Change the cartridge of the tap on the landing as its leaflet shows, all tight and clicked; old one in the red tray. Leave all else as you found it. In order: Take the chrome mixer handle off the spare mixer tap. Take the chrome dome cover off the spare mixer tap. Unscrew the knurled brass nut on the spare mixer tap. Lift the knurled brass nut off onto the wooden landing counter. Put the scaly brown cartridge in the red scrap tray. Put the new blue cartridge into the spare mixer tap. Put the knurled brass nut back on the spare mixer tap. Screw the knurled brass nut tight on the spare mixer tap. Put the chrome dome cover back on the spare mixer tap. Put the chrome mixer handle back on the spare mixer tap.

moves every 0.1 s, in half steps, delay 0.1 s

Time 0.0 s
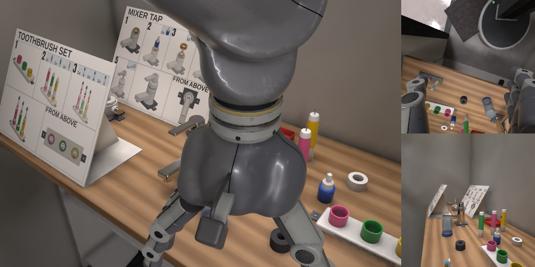C534 R507589318500600500408500538152t500408676i530590678m500590678r470590678e430468286

hold
B505500500
B517500500
B532500500
B544500500
B551500500
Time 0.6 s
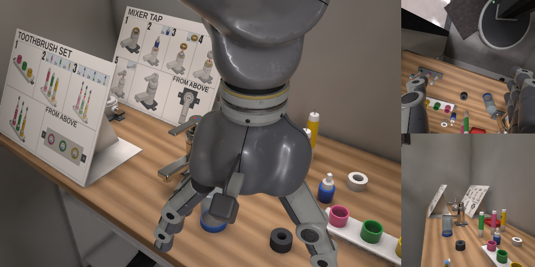C534 R511589327500600500408500538152t500408676i530590678m500590678r470590678e432468293

B552500500
B547500500
B537500500
B523500500
hold
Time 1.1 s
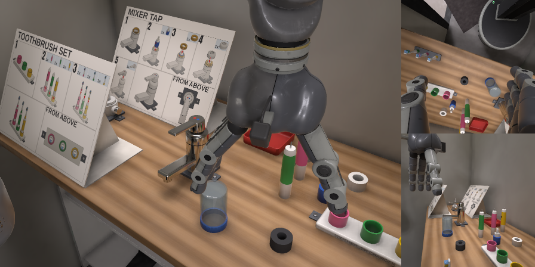C534 R520590350500600500408500538152t500408676i530590678m500590678r470590678e442468317

hold
hold
hold
hold
hold
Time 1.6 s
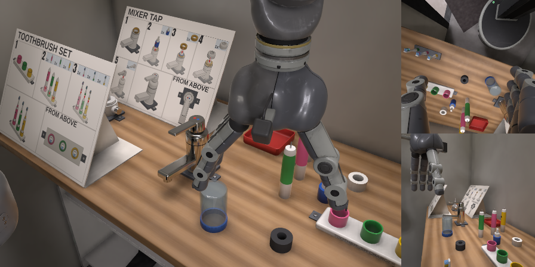C534 R521589351500600500408500538152t500408676i530590678m500590678r470590678e443468319

hold
hold
hold
Ri500504498r500504498
Ri500515493r500515493
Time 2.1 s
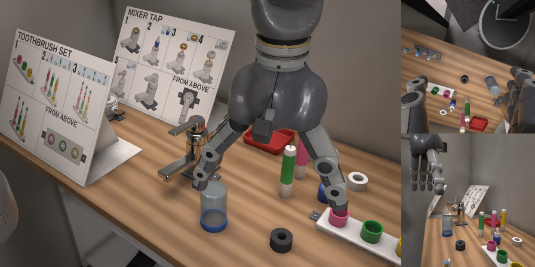C534 R521589350500600500408500538152t500408676i530590678m500590678r470590678e443468319

Ri500524487r500524487
Ri500527483r500527483
Ri500521485r500521485
hold
hold
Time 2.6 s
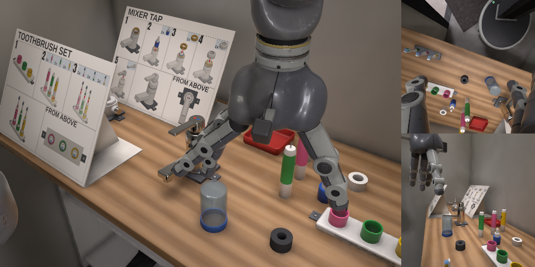C534 R521589350500600500408500538152t500407676i530622659m500590678r470622659e443468319

Ri500501499r500501499
R498500501t500503500m500498500
R491502526500502500500t500511500m500489500
R481506558500506500500t500512500m500488500
R472510584500508500500t500510499m500490499
R466510598500510500500t500508499m500490499
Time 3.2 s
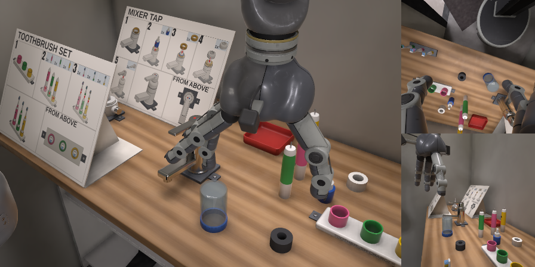C534 R518590359500600500409500541137t500418676i530625657m500578679r470625657e443468321

R464510602500510500500t500507500m500489500
R465510604500510500500t500507500m500488500
R467512605500508500500t500507500m500488500
R465512604502508499500t500507500m500488500
R464510602503510500500t500508500m500488500
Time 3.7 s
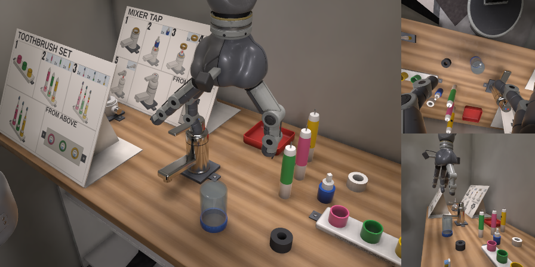C534 R508593387500600499413501549109t500429676i530625657m500561678r470625657e447469331

R464510602501510502500t500508499m500488500
R465510604500510500500t500509500m500488500e531518542
R465512604502510499500t500509500m500488500
R465510604503508500500t500510500m500488500
R465510601503508500500t500510500m500495500
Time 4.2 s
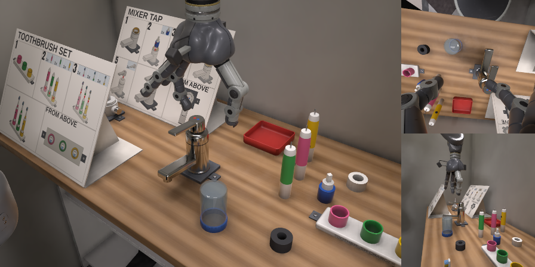C534 R498597416500600499419500558080t500440676i530625657m500543678r470625657e455473344

R471510589502508499500t500510500m500495500
R476508571500506500500t500511500
R484504543500504500500t500511500
Rt500507500m500499500
R500500500503500500500t500505499i500498502m500490498r500498502
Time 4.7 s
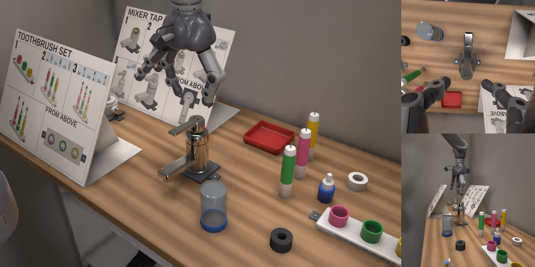C534 R491599435500600499422501563058t500455676i530625657m500537678r470625657e459478357

Rt500502500i500500499m500499500r500500499
R501502502t500506499i500499500m500494499r500499500
R504520505t500504500i500501499m500505501r500501499
R510544505i500503497r500503497
R511558506500502500500i500503497r500503497
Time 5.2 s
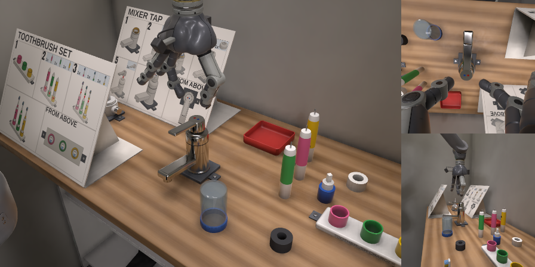C534 R492602435500600500422500563049t500461676i530621661m500533678r470621661e460479358

R509562508i500505496r500505496
R504554505
R501540502i500505496r500505496
R502528499
R500520500
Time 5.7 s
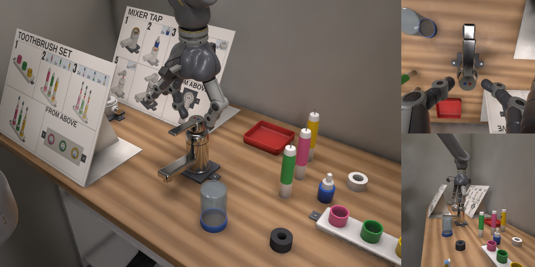C534 R494616436500600500423500564052t500461676i530624658m500536678r470624658e466487363

R499512498
hold
hold
Rt500502500m500497500
Rt500511500m500489500
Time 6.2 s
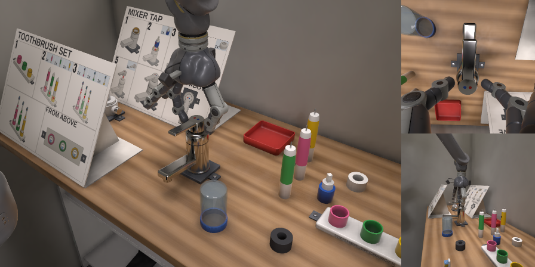C534 R494618436500600500423500564051t500461676i530625657m500536678r470625657e467488364

Rt500512500m500488500
Rt500512500m500488500
Rt500501500i500499500m500497499r500499500
Rt500510496i500497503m500482493r500497503
Rt500522491i500493506m500465484r500493506
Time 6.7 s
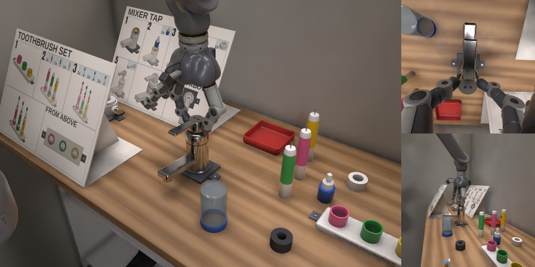C534 R494618436500600500423500564034t500470676i530624658m500527679r470624658e467488364

Rt500530487i500493506m500456477r500493506
Ri500491508r500491508
Rt500530487i500493505m500456477r500493505
Ri500495504r500495504
Ri500494504r500494504
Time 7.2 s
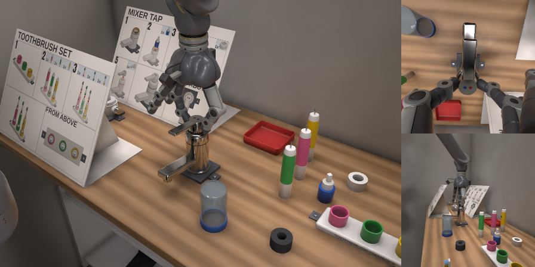C534 R494618436500600500423500564030t500471675i530612668m500525677r470612668e467488364

Ri500494504r500494504
hold
hold
hold
R498496501
hold
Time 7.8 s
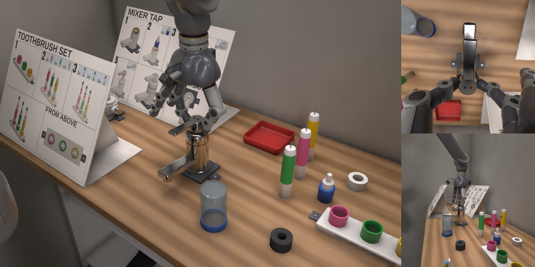C534 R494618436500600500423500564030t500471675i530605672m500525677r470605672e467488363

hold
hold
R500494500
R500490500
R500486500
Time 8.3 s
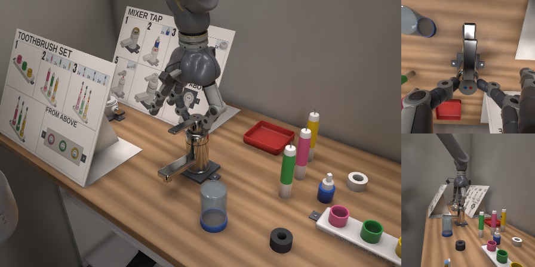C534 R494617436500600500423500564030t500472675i530605672m500525677r470605672e467487363

R500486500
R498480501
R498474501
R500470500
R500472500
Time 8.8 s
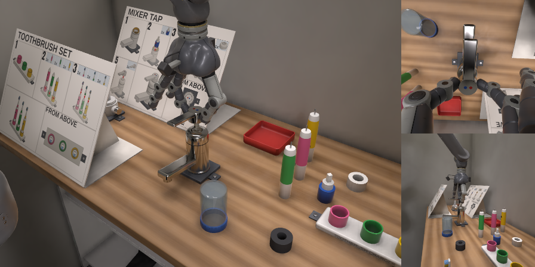C534 R494612436500600500423500564030t500472675i530605672m500525677r470605672e465485362

R500484500e499498490
Re503502495
hold
hold
hold
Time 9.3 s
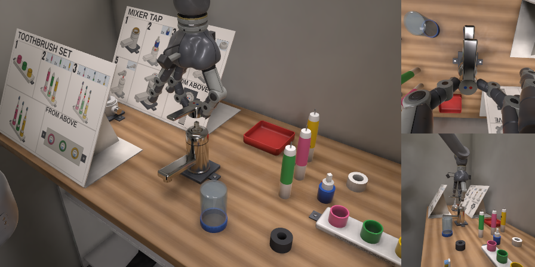C534 R494609436500600500423500564030t500472675i530605672m500525677r470605672e464484361

hold
hold
R500500497
hold
R500500500
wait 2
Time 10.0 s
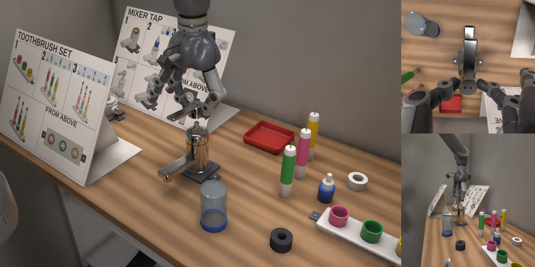C534 R494609436500600500423500564030t500472675i530605672m500525677r470605672e464484360

R487496527t500526490i500499500m500459480r500499500
R472492556t500524491m500462483
R460494579t500522492i500498501m500465484r500498501
R454502587500502500500t500521493i500496502m500466486r500496502
R455520586t500520493m500468486
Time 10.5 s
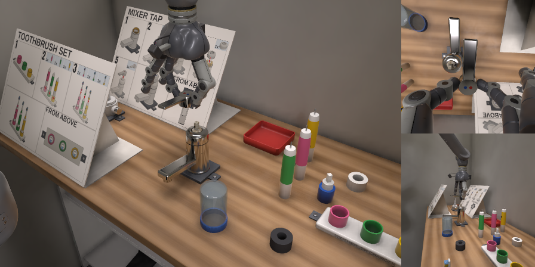C534 R487608449500600500423500564030t500472675i530603673m500526678r470603673e464486367

R462540578m500469487
R473566558502502499500t500519493i500497501r500497501
R485588531502502499500t500519494i500497501m500470488r500497501
R494600511i500497501r500497501e524556534
R498600501i500496501r500496501
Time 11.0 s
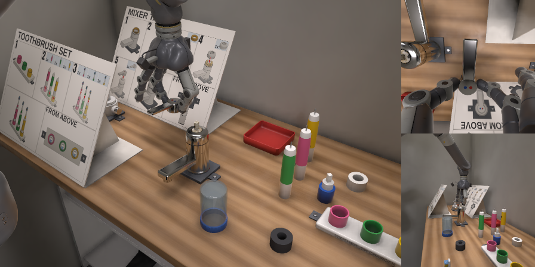C534 R479625465500600499424501565031t500471675i530598675m500526678r470598675e464498385

R502590499503502500500
R500574497
R500554497
R502538499
R502524499
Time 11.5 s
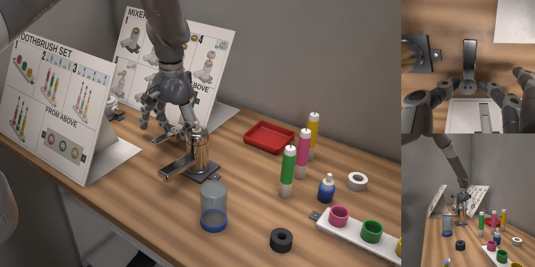C534 R479646465500600500425500566031t500471675i530594676m500526678r470594676e469511391

R500516497
R500508500
R500502500
hold
hold
Rt500510497m500485495
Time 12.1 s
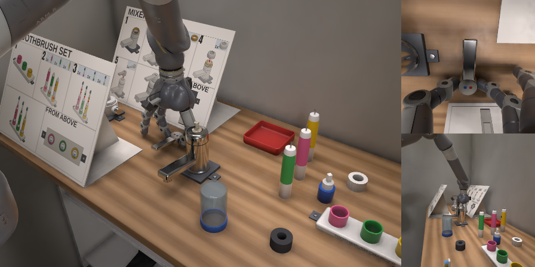C534 R479649465500600500425500566031t500471675i530594676m500526678r470594676e470513392

Rt500501500m500499500
Rt500498500m500501500
Rt500497500m500502500
R500500500t500496500m500503500
Rt500492500i500509496m500508500r500509496
